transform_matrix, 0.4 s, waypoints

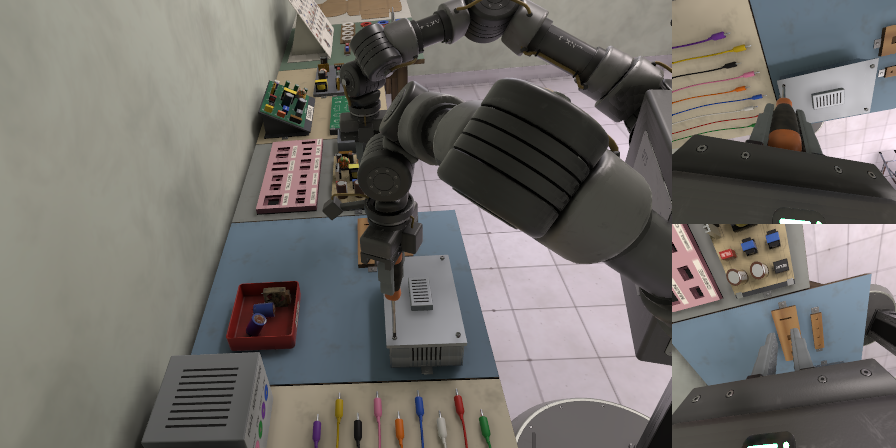R 636 -248 171, 1 0 -100, -97 -25 -1, 20. L 493 161 217, 0 0 -100, -19 -98 0, 29. Camera 360 726 782, 28 -74 -61, -95 -29 -10
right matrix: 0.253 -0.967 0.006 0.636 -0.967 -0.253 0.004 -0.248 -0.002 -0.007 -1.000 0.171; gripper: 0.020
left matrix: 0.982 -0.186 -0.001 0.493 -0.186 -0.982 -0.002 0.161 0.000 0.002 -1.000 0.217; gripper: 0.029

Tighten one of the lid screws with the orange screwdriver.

right matrix: 0.253 -0.968 0.006 0.637 -0.968 -0.253 0.003 -0.248 -0.002 -0.006 -1.000 0.171
left matrix: 0.391 -0.921 -0.001 0.494 -0.921 -0.391 0.000 0.162 -0.001 0.000 -1.000 0.214; gripper: 0.000
